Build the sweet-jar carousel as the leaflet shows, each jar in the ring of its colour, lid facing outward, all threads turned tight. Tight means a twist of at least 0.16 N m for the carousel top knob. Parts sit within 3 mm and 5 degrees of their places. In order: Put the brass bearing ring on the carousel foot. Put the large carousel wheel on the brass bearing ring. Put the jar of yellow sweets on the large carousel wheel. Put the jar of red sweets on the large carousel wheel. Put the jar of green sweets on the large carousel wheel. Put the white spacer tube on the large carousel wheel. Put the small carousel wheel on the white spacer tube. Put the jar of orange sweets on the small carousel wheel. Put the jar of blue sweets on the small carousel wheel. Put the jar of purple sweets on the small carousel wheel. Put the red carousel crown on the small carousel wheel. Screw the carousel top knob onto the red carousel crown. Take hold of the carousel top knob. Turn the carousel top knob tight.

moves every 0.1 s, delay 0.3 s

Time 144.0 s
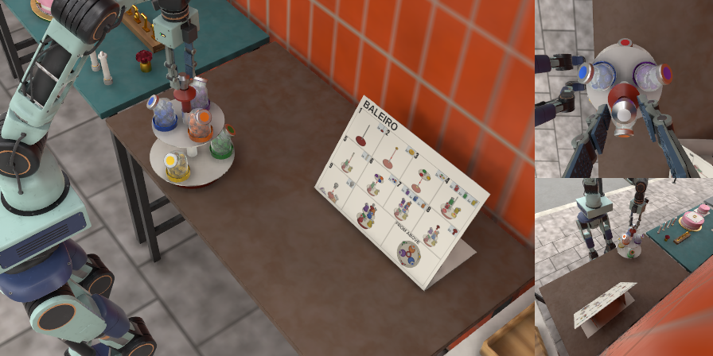C548 R446778584500600500544500590044e420677506

R500500499500450500500
R500500500500449500500
R500500500500452500500
R500500500500461500500
R500500500500473500500e512511495
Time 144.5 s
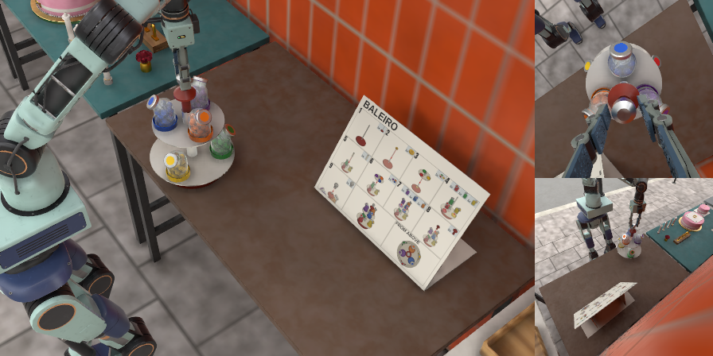C548 R446778584500600500460500592044e428683502

R500500500500486500500
R500500500500496500500
hold
R500500500500500500478
hold
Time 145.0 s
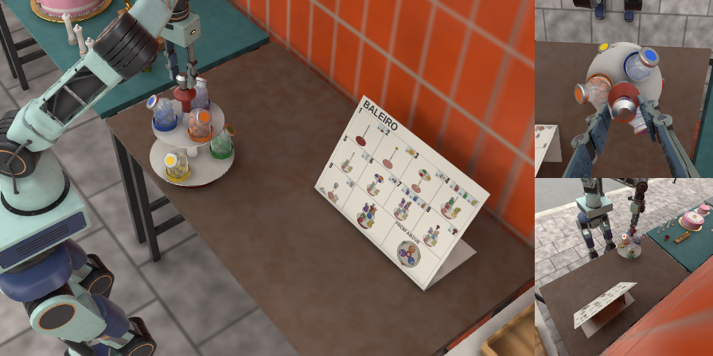C548 R446778584500600499419500559044e435689499

hold
hold
hold
hold
hold
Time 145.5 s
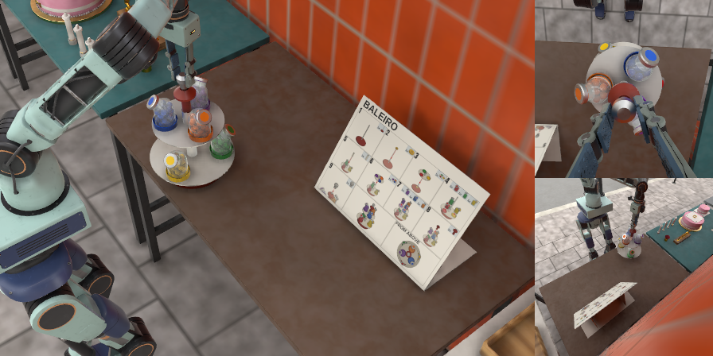C548 R446778584500600499419500558032e435689499

hold
R500500500500514500500
R499500500500529500500
R499501500500540500500
R499501500500547500500
R499501500500550500500
R499501500500551500500e484488509
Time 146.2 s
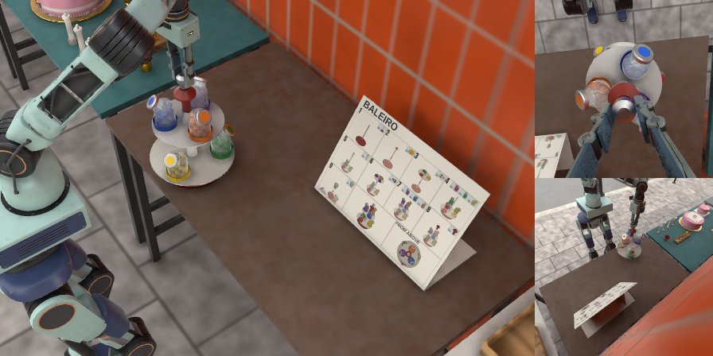C548 R446778584500600500433500575032e433687500

R499501500499551501500
R499501500499551501500
R499501500499550500500
R499502500499551500500
R499502500499550500500
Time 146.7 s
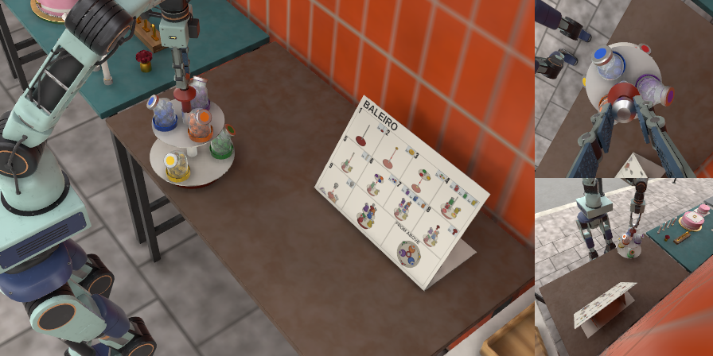C548 R446778584499600500529500596032e421678505

R499502500499550500500
R499502500499550501500e490496509
R499502500499551501500
R499502500499551501500
R499502500499551501500
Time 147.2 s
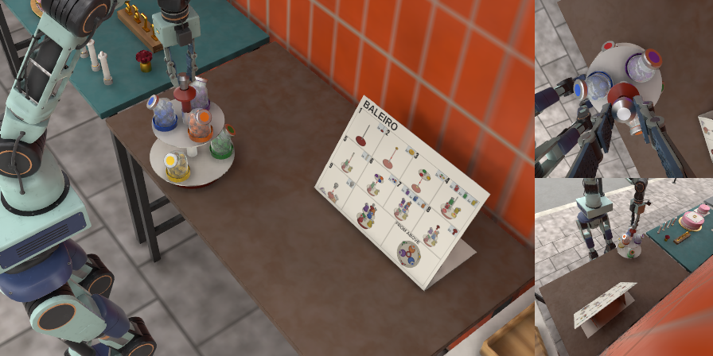C548 R446778584500600501595499531032e412673511

R499502500499550501500
R499502500499551501500
R499502500500550501500e495499505
R499502500500550500500
R499503500500550500500
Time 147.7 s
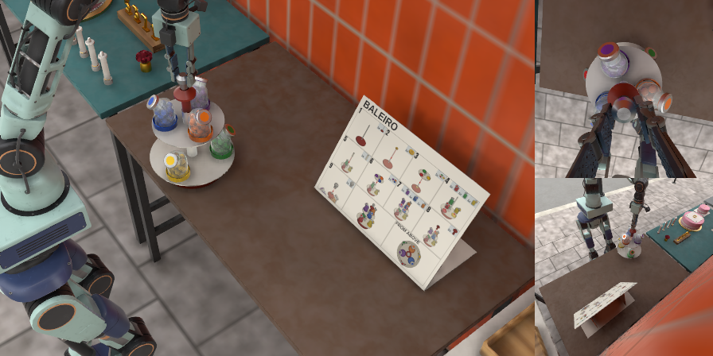C548 R446778584501600500579500439032e406671515

R499503500500551501500
R499503500499550501500
R499503500499551500500
R499503500499550500500
R499503500499551500500
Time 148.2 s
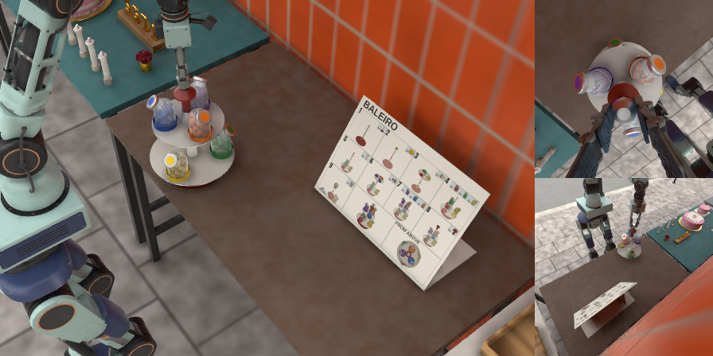C548 R446778584501600500506500400032e403670518

R499503500499551500500e498500504
R499503500499550500500
R499503500500551501500
R499503500499548501500
R499503500499539500500
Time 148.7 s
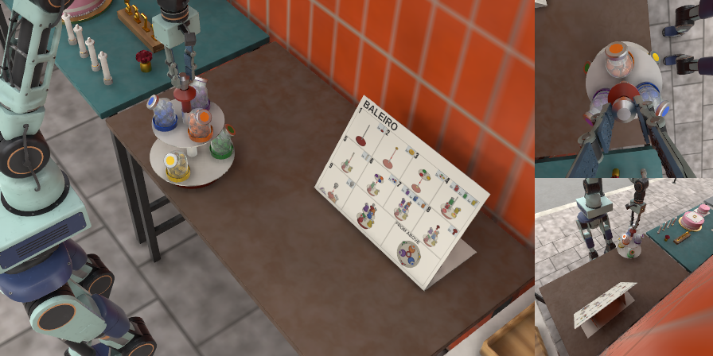C548 R446778584501600500415501447032e399669521

R499503500499527500500
R499503500500514501500
R499503500500504501512
hold
R500502500499499500500
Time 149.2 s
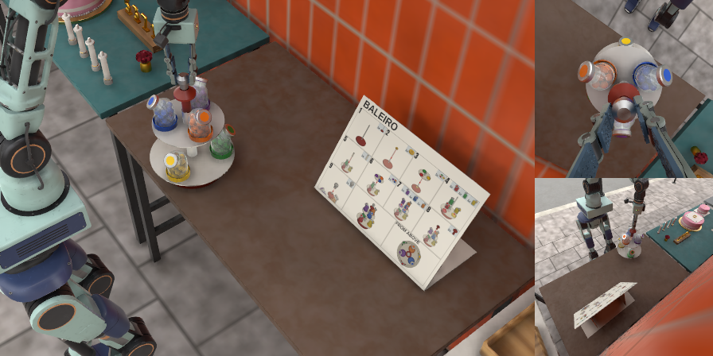C548 R446778584501600500401501512032e397669523

hold
R500500500500497500500
R500500500500486500500
R500500500500473500500
R500500500500461500500
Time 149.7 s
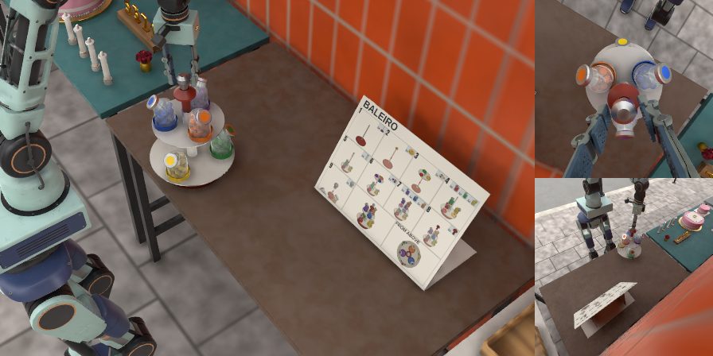C548 R446778584500600500401500516044e397669523

R500500500500453500500
R500500500500450501500
R500500500501450501500e508501493
R500500500501450500500
R500500499500449500500
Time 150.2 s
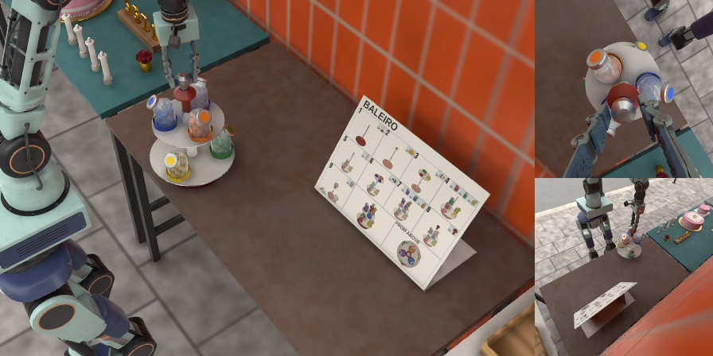C548 R446778584501600500408501461044e399669522

R499500501500449500500
R501500501501449500500
R500500500501449500500
R500500499500450500500e510502493
R500500500500450500500
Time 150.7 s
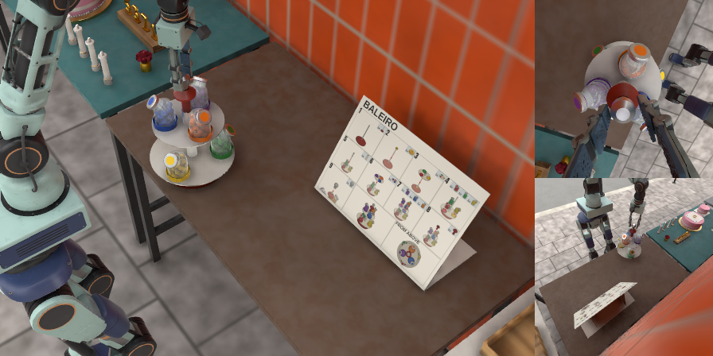C548 R446779584500600500490500401044e403670518

R501500500500449500500
R500500500500450500500
R500500500500450500500
R500500500500450500500
R500500500500450500500e513506491
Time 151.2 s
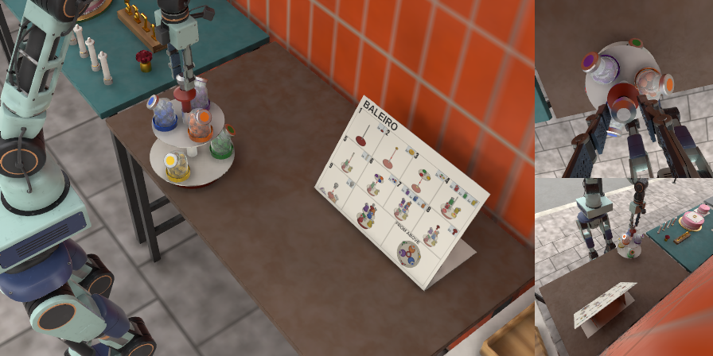C548 R446778584500600500576500435044e407671515

R500500500500449500500
R500500500501450500500
R500500500501449500500
R500500500500450500500
R500500500500450500500
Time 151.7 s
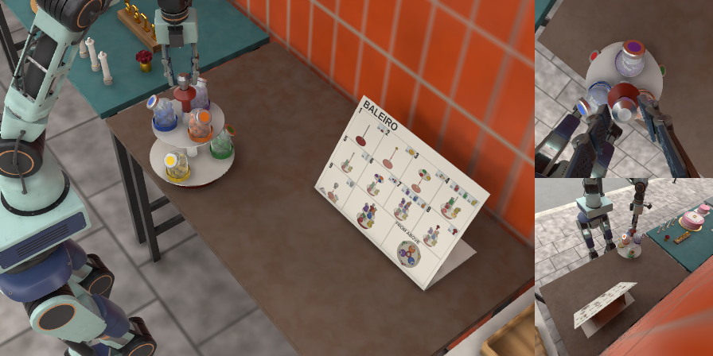C548 R446779584500600500597500525044e413673510

R500500500500450500500e519511490
R500500500500449500500
R501500500500449500500
R500500500500449500500
R499500500501450500500
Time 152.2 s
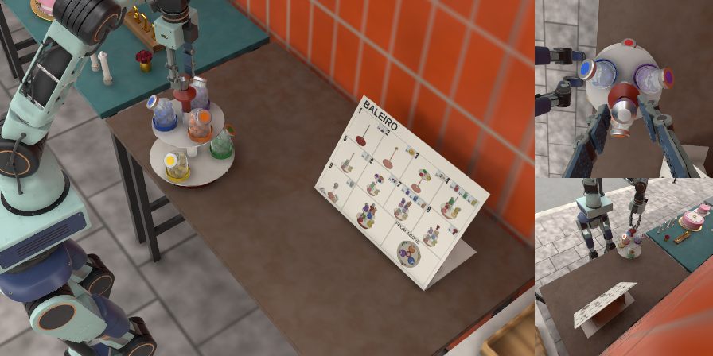C548 R446779584500600500536500593044e422678505

R500500500501450500500
R500500500500451500500
R500500501500461500500e516515494
R500500500500474500500
R500500499500486500500
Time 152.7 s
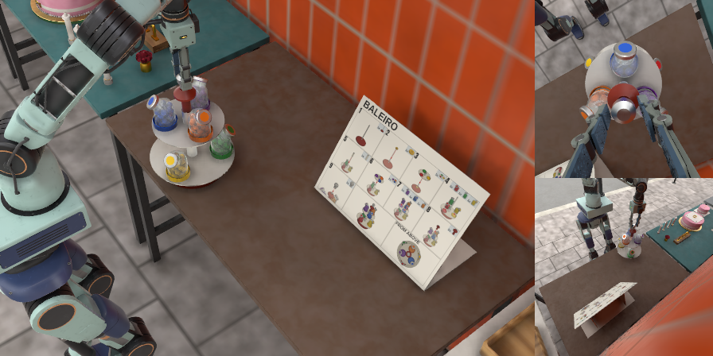C548 R446779584500600500451500587044e430684501

hold
hold
R500500500500501500478
hold
hold
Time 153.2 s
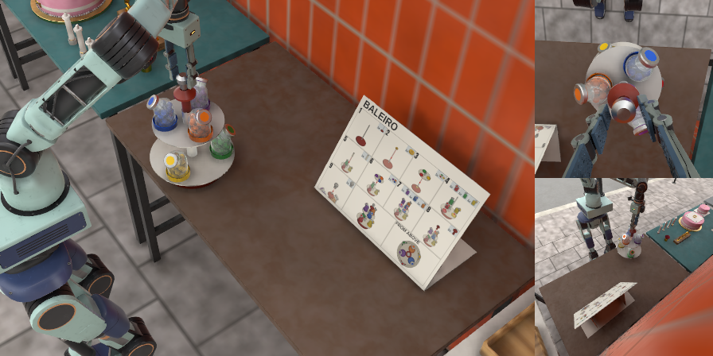C548 R446778584500600500419500558044e435689499

hold
hold
hold
hold
hold
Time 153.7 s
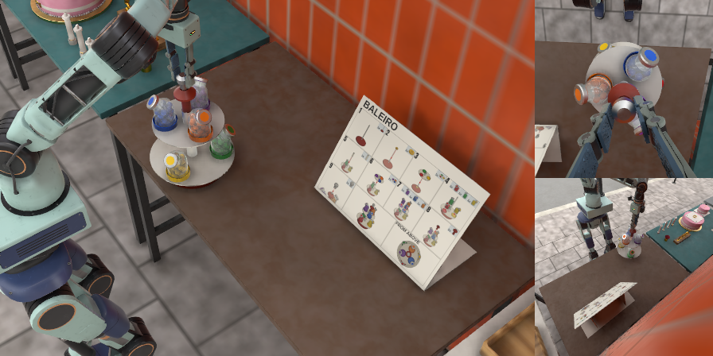C548 R446778584500600500419500559032e435689499

hold
hold
R500500501
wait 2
R500501501500514500500
R499501501500529500500
R499501501500540500500
R499501501500546500500
R499501501499550500500e484487509
R499501501499550501500
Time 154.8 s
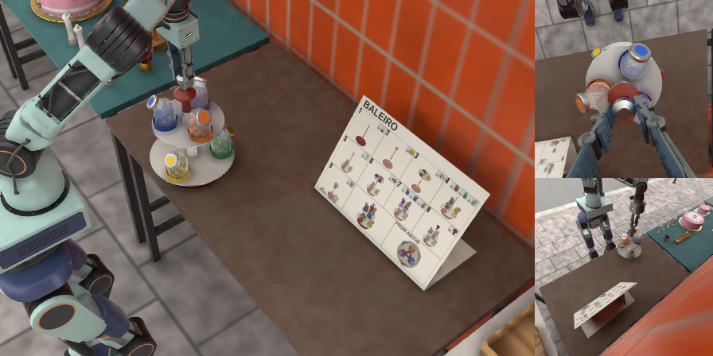C548 R446778584500600500440500580032e432686500

R499501501500551501500
R499501501499551500500
R499502501499550500500
R499502501499550500500
R499502501499551500500e487493509
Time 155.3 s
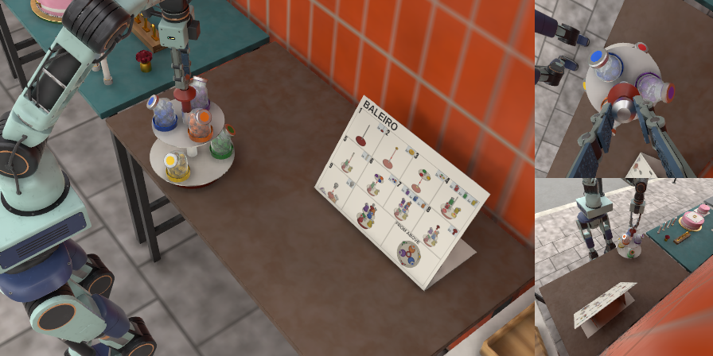C548 R446778584500600500539500592032e421677506

R499502501499551501500
R499502501500551501500
R499502501500551501500
R499502501499550501500
R499502501499551501500
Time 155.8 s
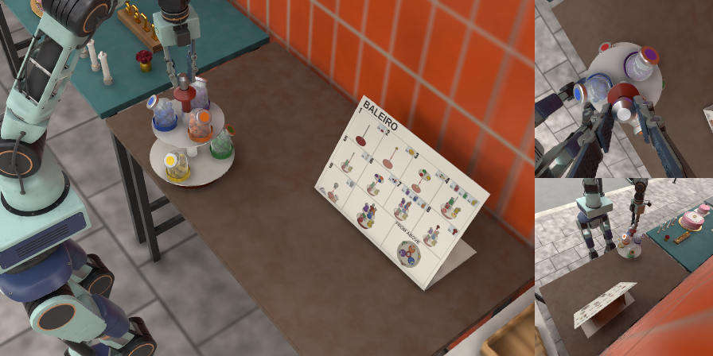C548 R446778584500600500595500530032e414674510

R499502501500551500500
R499502501500550500500e493498506
R499503501500551501500
R499503501500550501500
R499503501499550500500
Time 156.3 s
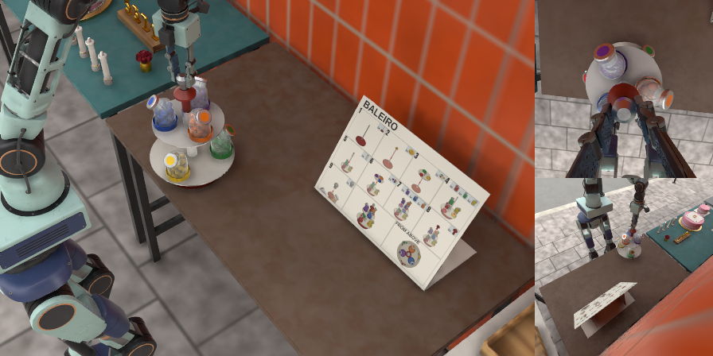C548 R446778584501600500573500432032e407671515

R499503501499552500500
R499503501500551500500
R499503501500550500500
R499503501500551501500
R499503501500551501500e498500504
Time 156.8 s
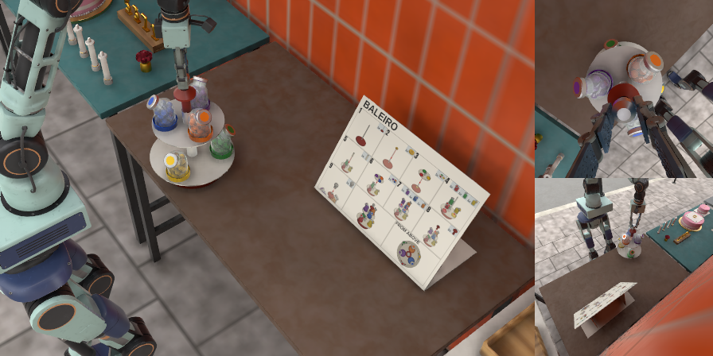C548 R446778584501600500495500400032e403670518

R499503501499551500500
R499503501499550500500
R499503501499550500500
R499503501500549501500
R499503501500539501500
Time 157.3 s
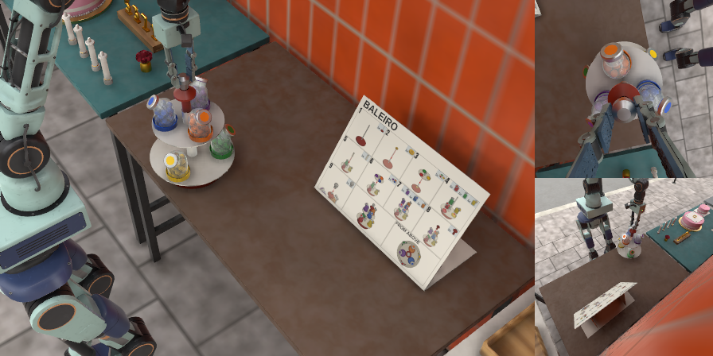C548 R446778584501600500411501455032e399669521

R499503501500526500500
R499503501500514500500
R499503501500505501512
hold
hold
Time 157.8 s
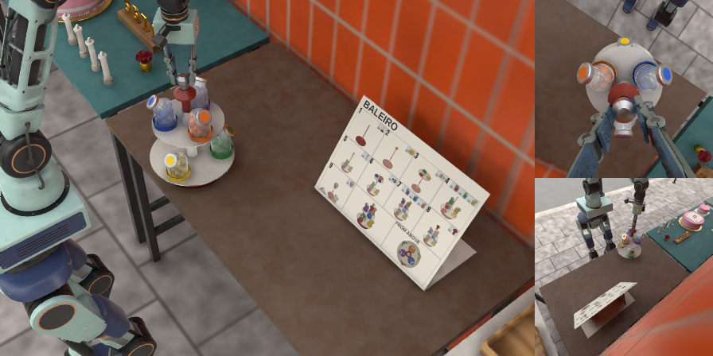C548 R446778584501600500401501516032e397669523

hold
R500500499500497500500
R500500500500486500500
R500500500500473500500
R501500499500460500500
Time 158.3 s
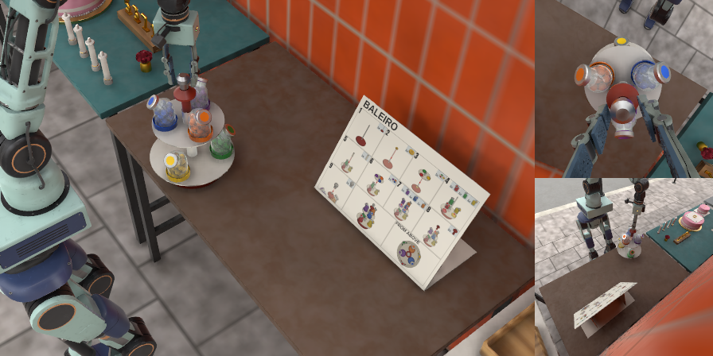C548 R446779584500600500401500515044e397669523

R500500500500452500500e508501494
R500500500500451500500
R500500500500449500500
R500500500501449500500
R500500500501450500500
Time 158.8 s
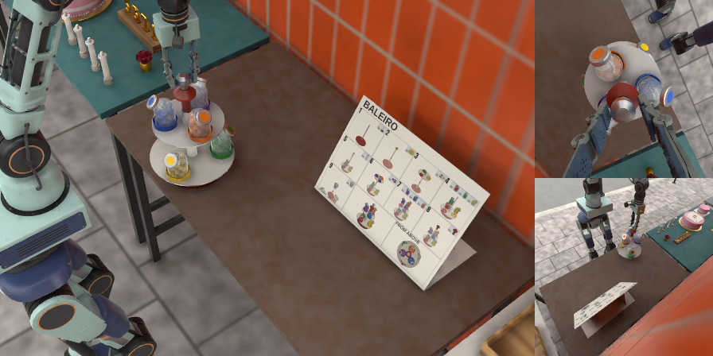C548 R446779584500600500417500444044e400669521

R500500500500449500500
R500500500500449500500
R500500500500450500500
R500500500500450500500e510503493
R500500500500450501500
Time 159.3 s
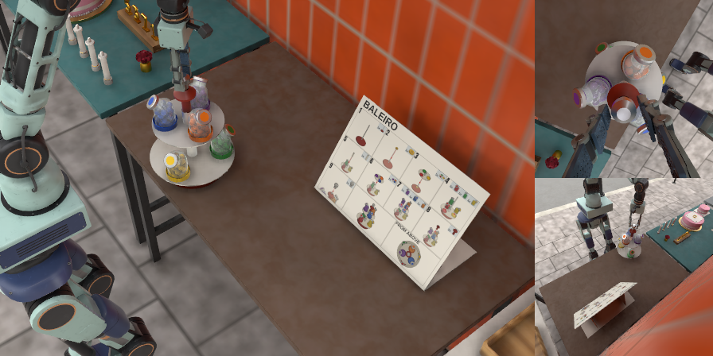C548 R446779584501600500499500400044e403670518

R501500500500449501500
R500500501501449500500
R499500500501449500500
R500500499500449500500
R500500500500449500500e513505492
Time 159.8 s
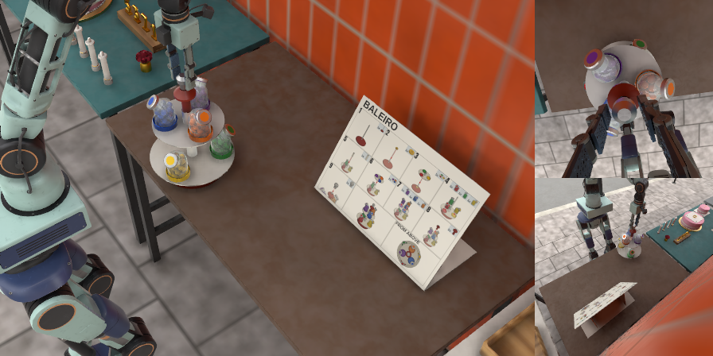C548 R446779584500600500576500435044e407671516

R500500501500449500500
R500500500501450500500
R500500500501449500500
R500500500500449500500
R500500500500449500500e518510490
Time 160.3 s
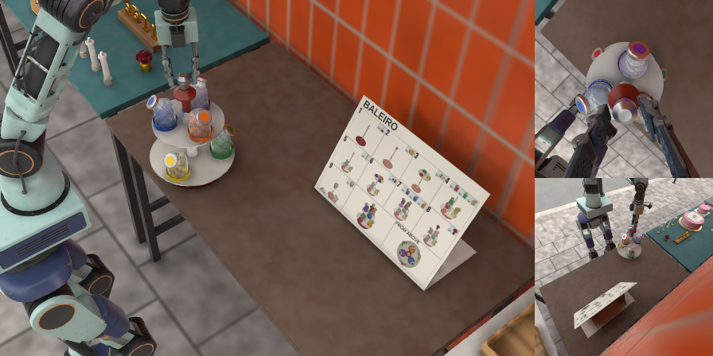C548 R446779584500600500594500533044e414673511

R500500500500450500500
R500500499500449500500
R500500500501450500500
R500500501501449500500
R501500500500450500500
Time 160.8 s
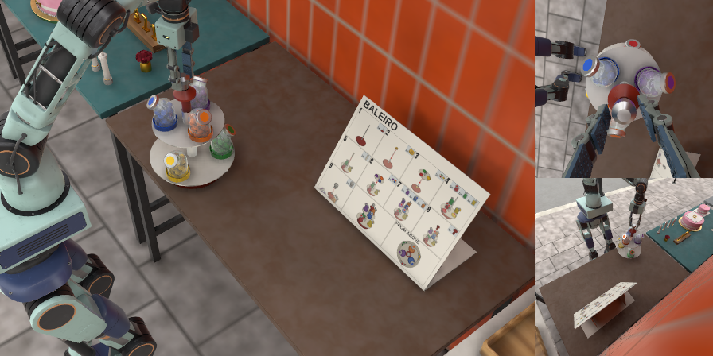C548 R446779584500600499526501596044e422678506

R501500500500449500500e520517491
R500500500501451500500
R500500500501462500500
R499500500500474500500
R500500500500487500500
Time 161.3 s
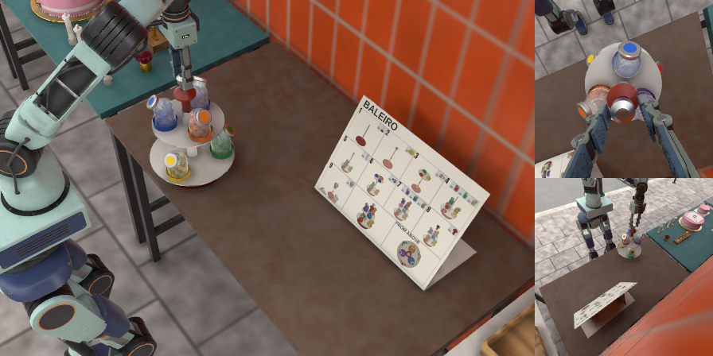C548 R446779584500600500436500577044e432686500

R500500500500496500500
R500500500
R500500500500500500478
hold
hold
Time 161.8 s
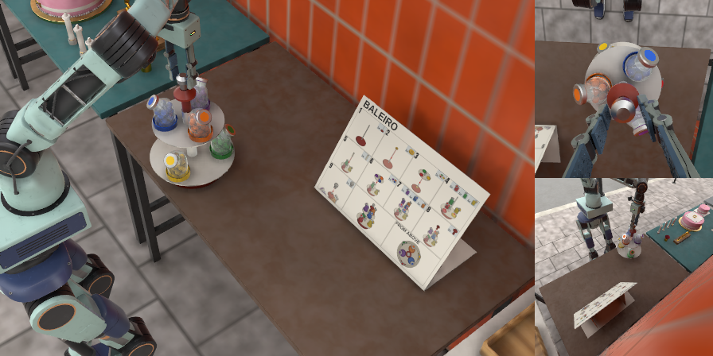C548 R446779584500600500419500559044e434689500

hold
hold
hold
hold
hold
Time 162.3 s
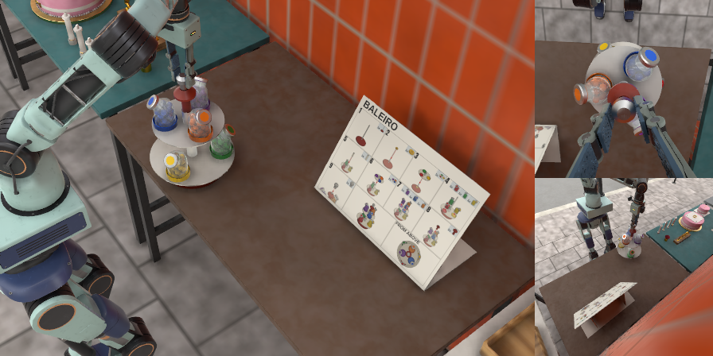C548 R446779584500600500419500559032e434689499

R499500501500515500500
R499501501500530500500
R499501501500541500500e488488506
R499501501499549500500
R499501501499552500500
R499501501499553500500
R499501501499552500500
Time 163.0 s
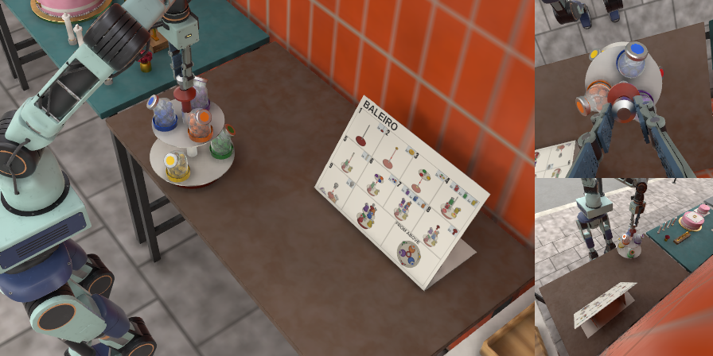C548 R446779584500600500455500589032e429683502

R499501501499552500500
R499502501499553500500e485491510
R499502501499552500500
R499502501499552501500
R499502501499553501500
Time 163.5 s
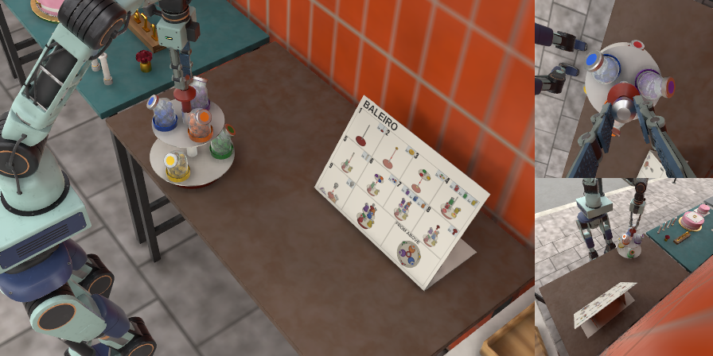C548 R446779584500600500550500586032e419676507

R499502501500553501500
R499502501500553501500
R499502501499552501500
R499502501499553501500e493498508
R499502501499553501500
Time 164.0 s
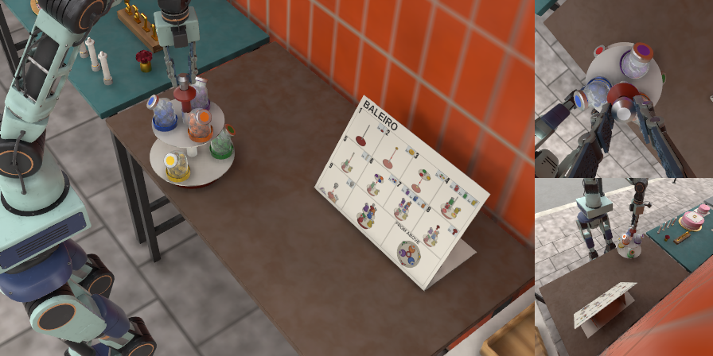C548 R446779584500600501599500515032e412673511

R499502501500552500500
R499502501500553500500
R499503501500552500500
R499503501500552500500
R499503501500552501500
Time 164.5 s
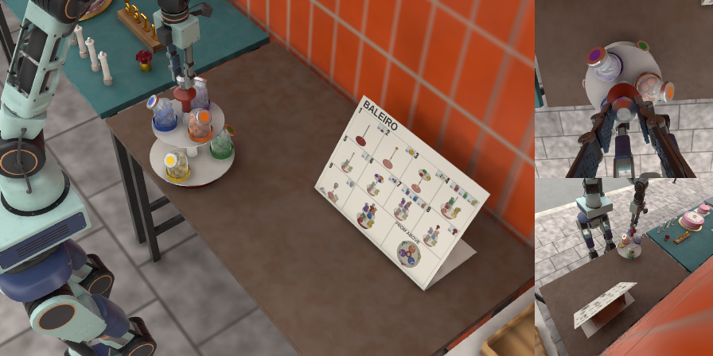C548 R446779584501600500567500426032e406671516

R499503501500553501500e497500505
R499503501499553500500
R499503501499552500500
R499503501500550500500
R499503500500541500500
